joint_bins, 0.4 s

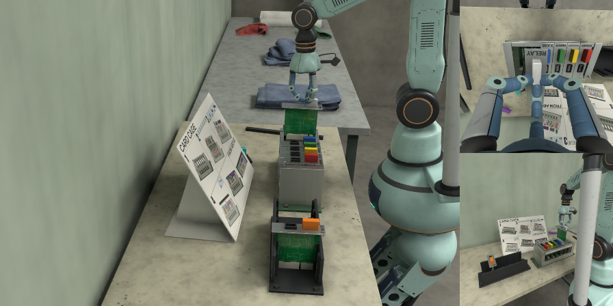R joints 9 -10 122 3 65 -71, 300 -37 1120, -7 5 -100, 49 87 1, 5, tips 0 -13 142, 9 8 143, -5 4 141. Torso joints 284. Base. Camera 408 1546 1668, 7 -90 -42, -100 -8 1

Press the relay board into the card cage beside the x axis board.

129 130 128 129 127 127 79 128 129 128 128 128 127 128 128 129 128 128 128 128
